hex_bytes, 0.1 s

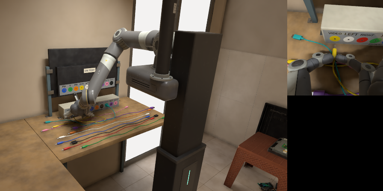R -402 636 1305, -48 71 52, 73 0 68, 4, tips 0 -16 158, 30 126 156, 0 11 161, -30 126 156. Base. Camera 675, 3 33 94, 100 -8 0

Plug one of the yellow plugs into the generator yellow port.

800800800800800800FFF800800800800800800800800800800800800800800800
